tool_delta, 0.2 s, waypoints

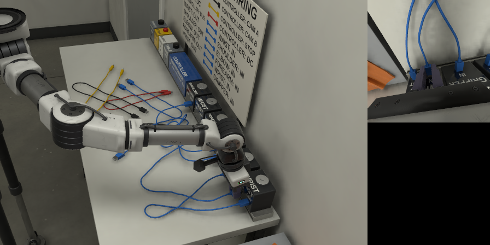R 189 843 732, 21 98 7, -32 0 95, 15. Base. Camera 1696, 4 64 77, 100 -6 0

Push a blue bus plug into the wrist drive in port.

R487500503501499500485 B500500500
